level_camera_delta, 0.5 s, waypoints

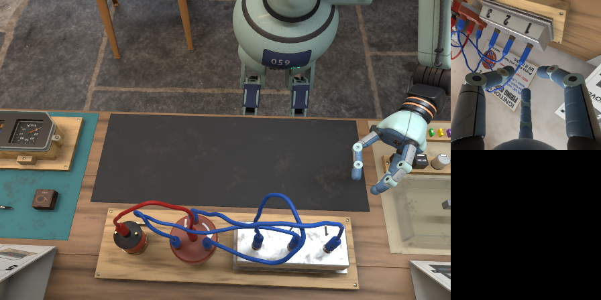R 273 627 258, -56 32 -76, 80 -1 -60, 41, tips 0 -29 147, 24 15 147, -25 15 147. Base. Camera 772, -1 89 46, 100 1 0

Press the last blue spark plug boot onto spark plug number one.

done
